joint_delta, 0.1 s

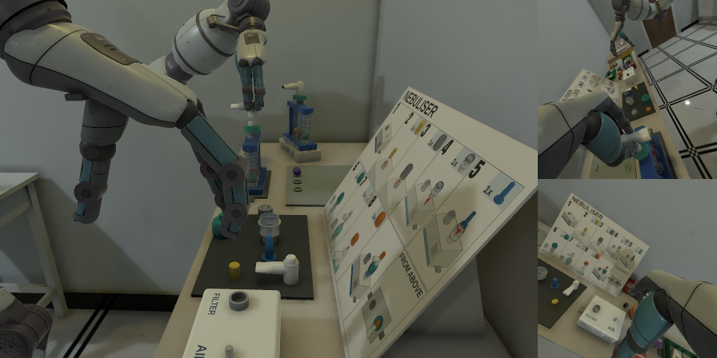R joints 62 56 -31 128 -134 91 -132, 639 -266 1028, 0 0 -100, 100 0 0, 119, tips 21 -14 152, 30 130 154, 6 130 155. L joints 56 47 -10 104 86 -98 -44, 649 336 1019, 1 0 -100, -26 97 0, 15, tips 22 -41 153, 30 -74 154, 6 -78 154. Torso joints 472. Base. Camera 774 -576 1187, -8 92 -38, 100 8 -2

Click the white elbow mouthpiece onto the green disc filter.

R501500499500499501500500 L493502503502505500500486t501480494i499512496m501510496 B500500500
